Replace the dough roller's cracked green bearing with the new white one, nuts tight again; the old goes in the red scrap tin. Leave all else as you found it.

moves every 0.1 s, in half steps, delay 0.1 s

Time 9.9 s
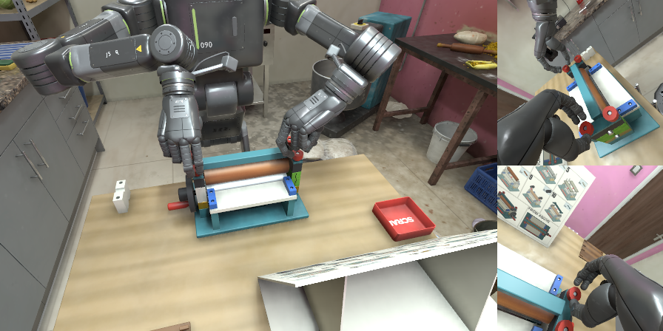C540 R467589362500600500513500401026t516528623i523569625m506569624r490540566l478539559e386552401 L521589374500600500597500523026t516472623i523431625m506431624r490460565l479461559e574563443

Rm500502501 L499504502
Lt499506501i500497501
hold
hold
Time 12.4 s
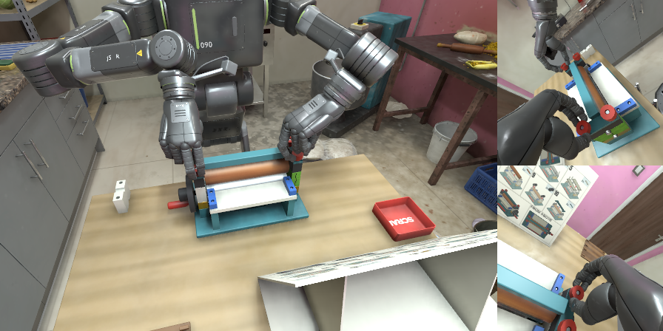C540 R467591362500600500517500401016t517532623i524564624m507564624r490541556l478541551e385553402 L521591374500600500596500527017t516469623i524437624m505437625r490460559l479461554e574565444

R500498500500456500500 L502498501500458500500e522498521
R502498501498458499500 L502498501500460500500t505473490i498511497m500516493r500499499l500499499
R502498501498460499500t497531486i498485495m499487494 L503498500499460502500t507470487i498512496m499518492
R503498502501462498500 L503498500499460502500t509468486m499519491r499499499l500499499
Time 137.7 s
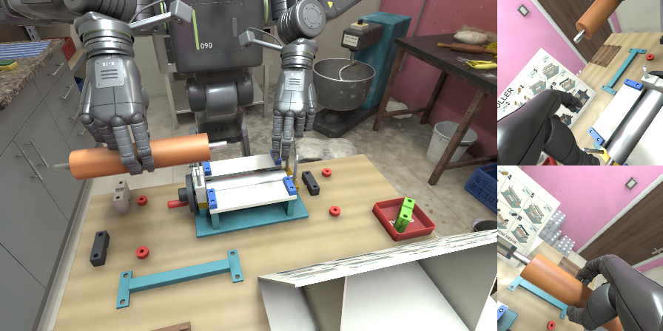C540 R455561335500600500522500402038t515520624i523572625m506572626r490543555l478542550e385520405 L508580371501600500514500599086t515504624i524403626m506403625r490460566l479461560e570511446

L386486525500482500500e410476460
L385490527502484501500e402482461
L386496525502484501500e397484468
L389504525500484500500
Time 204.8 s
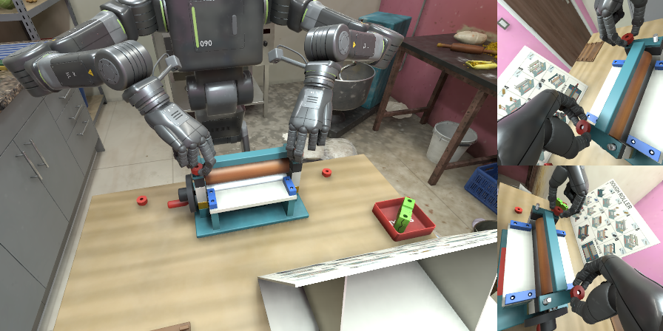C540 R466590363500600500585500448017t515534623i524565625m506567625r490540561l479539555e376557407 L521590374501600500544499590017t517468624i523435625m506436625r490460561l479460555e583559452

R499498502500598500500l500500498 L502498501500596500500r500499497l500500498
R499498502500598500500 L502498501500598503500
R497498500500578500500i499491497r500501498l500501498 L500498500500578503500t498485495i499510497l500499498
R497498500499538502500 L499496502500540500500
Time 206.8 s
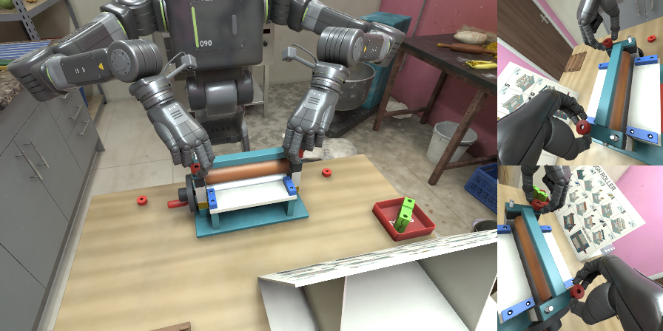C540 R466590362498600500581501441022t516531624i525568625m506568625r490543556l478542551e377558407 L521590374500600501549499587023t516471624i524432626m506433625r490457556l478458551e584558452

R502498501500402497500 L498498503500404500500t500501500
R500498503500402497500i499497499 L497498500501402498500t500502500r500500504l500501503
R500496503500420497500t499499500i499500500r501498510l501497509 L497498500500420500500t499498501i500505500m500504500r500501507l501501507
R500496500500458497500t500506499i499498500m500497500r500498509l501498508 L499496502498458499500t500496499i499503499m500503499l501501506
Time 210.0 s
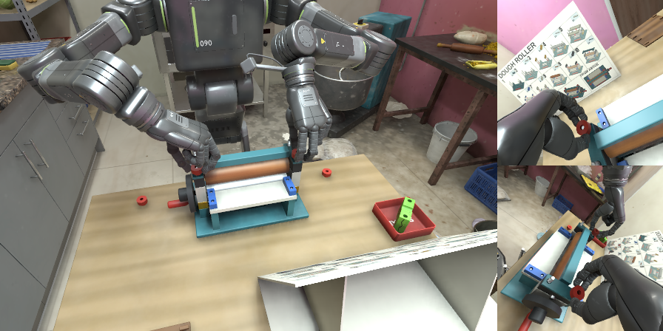C540 R466590362500600500599500516018t515533623i523566625m506566625r490541562l479540556e385558403 L520591374500600500473500596017t514469623i524436625m506437624r490460562l479461556e575561445

R499498504500590500500r500500497l500500498 L500496503500590500500t502485496i499507498m500504499r500500497l501499498
R501498506500594500500t503516495i499492498m500490497l500501498 L500496503499594502500t502483495i499508498m500505498l500500498
R502498504500592500500r500501497l500501498e484506508 L500498503499592502500t502483494i499510497r500499497l500500498e523486522
R500498503500594500500e509528502 L502498501499594502500t502482494i499511497m500507497l500500498
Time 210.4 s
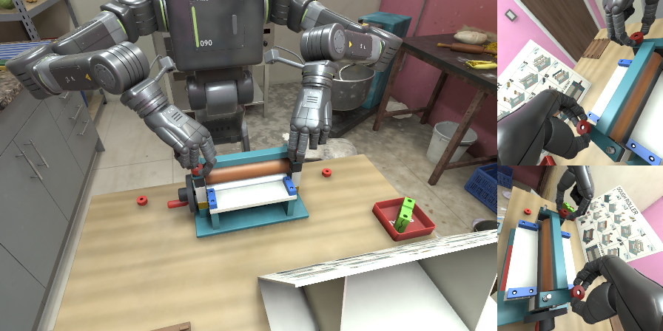C540 R466590362499600500590501456017t515534623i524566625m506566625r491540559l479540553e377557407 L521590374500600501535499594017t515468624i524435625m506437624r491460559l479460553e582561451

R500498503498596499500 L500498500500594500500l500499498
R500498503498598499500r499501499l500501499 L499498502500596500500t501483495i498511497r499499499
R500498503500600500500 L499498502500598500500
R499498502500576500500t500508498i499496499m500495498e550490477 L499498502499576502500t501491498i499506499m500504499
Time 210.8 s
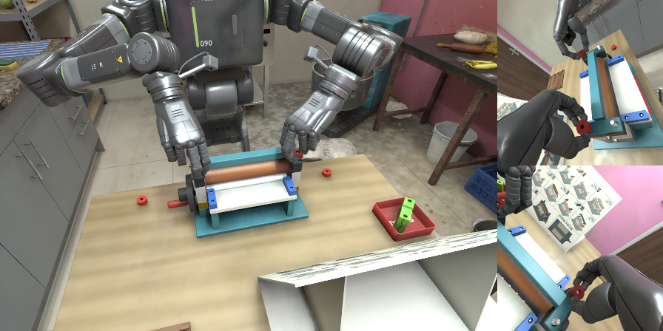C540 R466590363500600501538500408017t516534623i524566625m506566625r490542557l478541552e381561406 L521590374500600500588499547017t515468624i524435625m506437624r490458557l479459551e581559449

R499498502499536502500t499500500i500499500m500501500r501499500l500499501 L500496503499536502500t501500500i501500500m500501500r501501500l500501500
R498498503499486502500t499500500i500501500 L499498504498486499500t500501500i501499500m500499500
R496498502500436500500t500499499i500502500m500502500 L499498504500436497500t500501499i500499499m500498499
R496498502500408500500 L499498504501410498500t500501499i500498499
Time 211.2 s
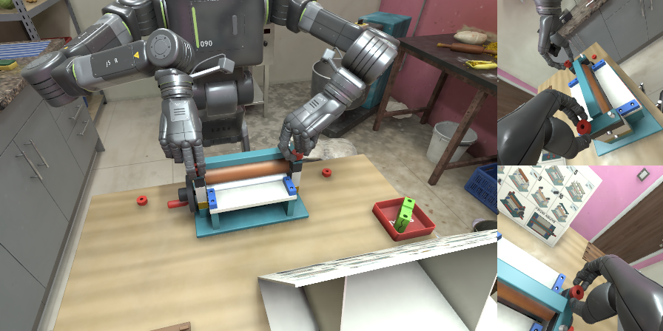C540 R467590363500600500526500404020t516532624i524568625m506567625r491541557l478541552e386560403 L521590373500600500593500537020t515470624i525434625m506435625r491459557l478460551e577559446

R499498502498402499500 L498498503500404500500i500499500
R500496500498404499500e472486511 L498498503499406502500
R500496500500404497500 L498498503499406502500
R500496500500404497500 L499498502499404502500
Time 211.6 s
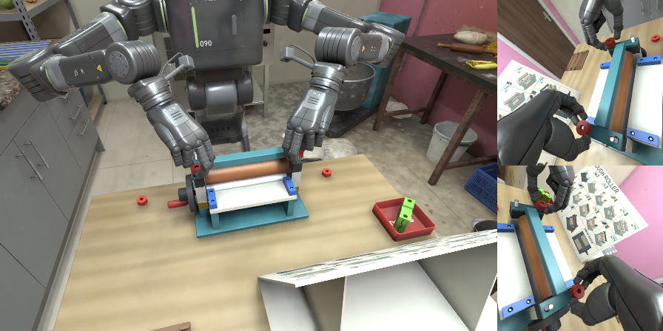C540 R466590362498600500583501444022t516532623i524570625m506568625r491541557l478541552e377558407 L521591374500600501547499588022t515471623i525433625m506434624r491459557l478460551e584559452

R502498501500402497500 L497496500500402500500
R500496500500402497500t499496501i500501500m501500500r500500502l501499502 L496496502500402500500t500503501i499500500m500498501r500500503l501500502
R500496500500428497500t499495501i500496500r499499509l501498507 L498496503498428499500i499504500m500502501r499500509l501501508
R502496501498468499500 L499498502500466497500
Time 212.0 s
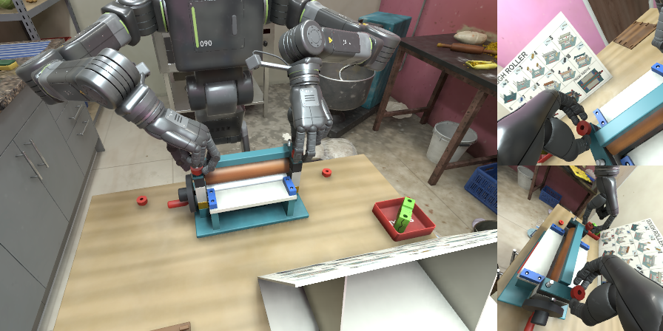C540 R466590362500600500599500512024t516530623i524569625m506569625r491541558l479540554e383559404 L520590374499600500478500598024t515472624i524433625m506433624r491460558l479460553e578559447

Rt499497501 L500498503501494498500i500504500m500504500r499500506
R499498504499502502500t500500501i499500500m500499500 Lt501492498i499502499m500502499r500500501l500500501
R499498504500528500500t500508498i499497499m499496499r500500499l500501499 L499498504502528501500t502484496i499506498m500504498r500500497l500500498
R499498502500568500500t501516495i499494498m499492497r500500497l501500497 L500500503502568501500t502480494i498509497m500507497r500500497
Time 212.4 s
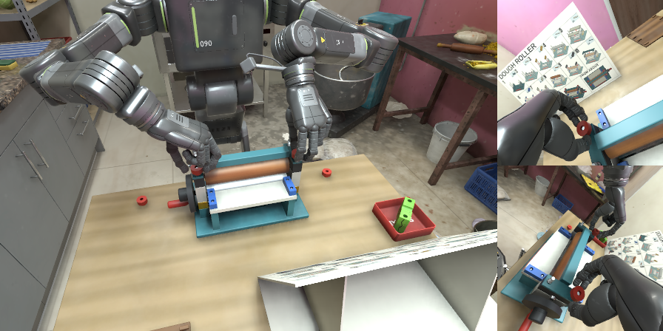C540 R466590362500600500599500516025t515527624i524566625m507568625r490540566l479539559e385559403 L520590374500600500474500596019t515471624i524436625m506436624r490460565l479461559e576559444

R499498502500592500500t502518494i499492498m499491497l501500497e449490522 L500498503500592500500t501486496i499508498m500505498r500500497l501500497
R499498504500596500500t502514496i499492498m500492497r500500497l501500497 L500498503498596499500t501488497i499507498m500504499r500500497e533490532
R500496503500594500500i499491497m500492497r500500497e484498508 L502498501499596502500t501487496i499509497m500506498l501499498
R499496502500596500500t501513496i499490497m500491497l500500498 L502498501499596502500t501485495i499510497m500507497r500500497l500500498
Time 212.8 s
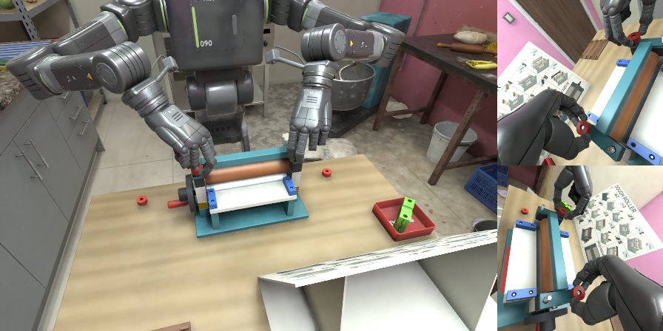C540 R466590363499600500588501453018t516533623i524565625m506566625r490540562l479539556e377557407 L521590374501600500538499592017t515469623i524435625m506437624r490460561l479461556e583558451

R499498502500596500500r500500497l500500498 L502498501500596500500i499511497l500500498
R499498502500598500500l500501498 L502498501500596500500t501485495r500499497l500500498
R499496502500598500500 L502498501502598501500l500499498
R499496502500570500500r500501498l500501498 L500498503502570501500
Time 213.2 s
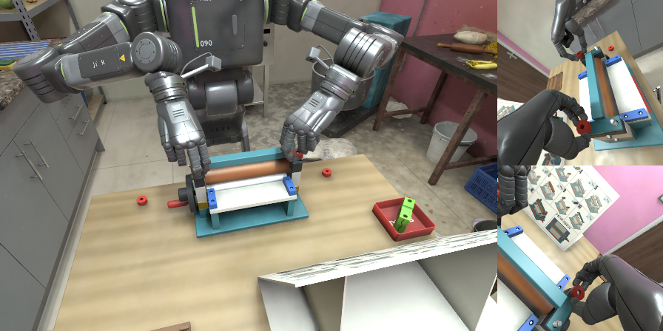C540 R467590363500600500535500406017t516533623i525565625m506566624r490540559l479540553e381558405 L521591374500600500590500544017t516468623i524435625m507437624r490459558l479460553e581558449

L499498504500530500500r500499498l500499499
R496496502499506502500 L499496504
Rm500493498r500501499l500501499 L499496504500502500500
R496496502500500500500 Lr499499499l500499499
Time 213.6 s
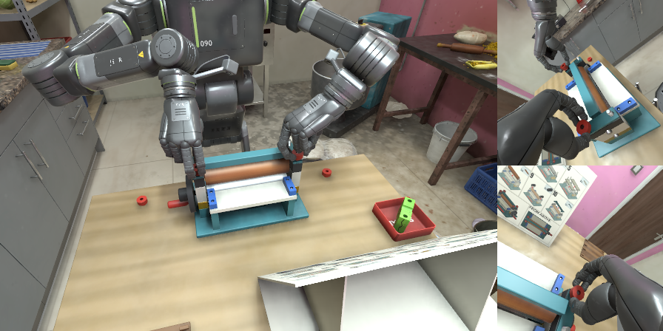C540 R467590362500600500513500401017t517532623i525564625m506565624r490541557l479540552e387559403 L521590373500600500597500523017t516468623i524435625m507437624r490458556l478459552e576558445

hold
R498498503500500500500t499514495m500493497r499502499
hold
hold
hold
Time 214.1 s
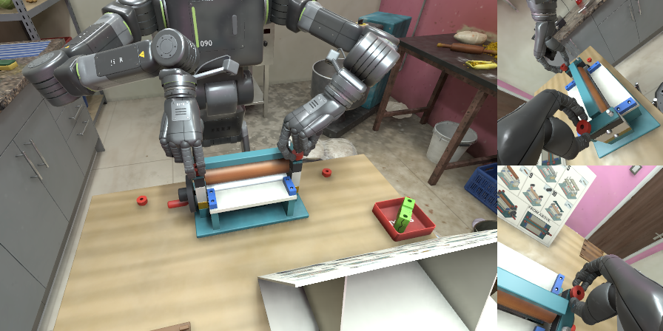C540 R467590362500600499512499401017t516533623i525564625m506565625r490543556l478541551e387559402 L521590373499600500597501522017t515468623i524435625m507437624r490457556l478458551e576558445

hold
Rt500507498i499496499m500496499 L500498503501498498500t500493498i499506498m500504499
R496496502500490500500t500500501i500499500m500499500 L500498503501490498500t501500500i500501500m500501500
R496496502502454501500t500499500i500501500m500501500 L499498504501456498500t500501500i500499500m500499500
R496498502502418501500t499499500i500501500m500501500 L499498504501418498500t500501500i500498500m500498500
R498498503501402498500 L499498504500404500500t500501500
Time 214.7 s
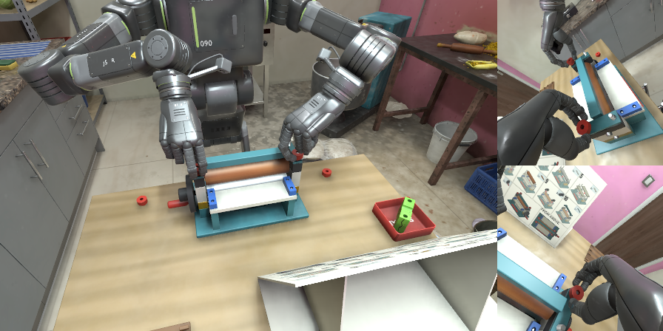C540 R466590362499600500533501406020t517531624i525566625m506566625r490543556l478541551e384559403 L521590374500600500590499544020t515470623i525434626m507435625r490457556l478458551e578558447

R498498503500400497500m500501500e460486517 L496498505499404502500e519512524
R500498503500402497500 L498498503499406502500e500524507
R502496501500402497500 L499498502500404500500m500501499
R502496501501402496500i499497499 L499498502500402500500
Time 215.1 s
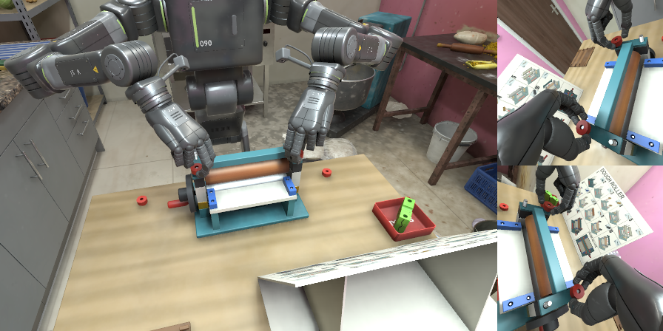C540 R466590362498600500588502452022t516531624i525568625m506568625r490543556l478541551e376557407 L521591374500600500539500592022t515471624i525433625m507434625r490457556l478458551e583561452

R500496500501402496500i499497499m500499499 L496498502500402500500
R500496503501412498500t499500501i499500500m501500500r500497510l501498509 L496496502498412499500t500502501i499504500m500501501r500502510l501503509
R500496503498446499500t499501500i499500500m500498500l501498508 L498496503500446497500m500502501
R502496501498482499500t500507498i499497500m500496499r500499506l501499505 L500498503501482498500t501500500i499501500m500498501
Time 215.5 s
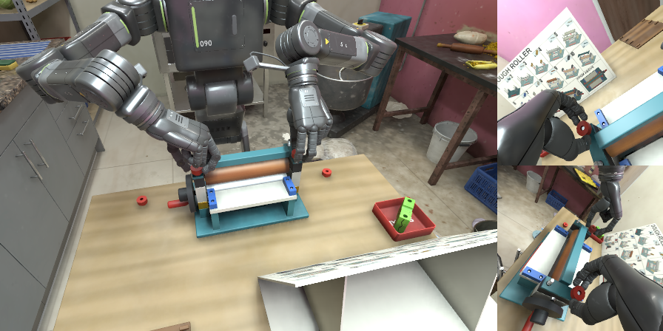C540 R466590362500600500599500516022t516530624i524567625m506568625r490540561l479540556e384558403 L520590374499600499474501597023t515472624i524435625m507435625r490459561l479461556e577562446

R500498503500500500500t501515495i499493498m500492497r500501498l500501498 Lt501491498i499503499m499502499r500500501l500499501
R500498503500512500500t501516495i499491498m500491497r500500497 L499498504500512500500t501483496i499507498m499505498r500500497l501500498
R500498503500548500500t501516495m500491497r500500497 L500498503501548498500t502481494i499509497m499508497l501500497
R500496503499582502500t500510497i499495499m500494498r500500497l501501498 L500498503501582498500i499510497r500500497l501500497
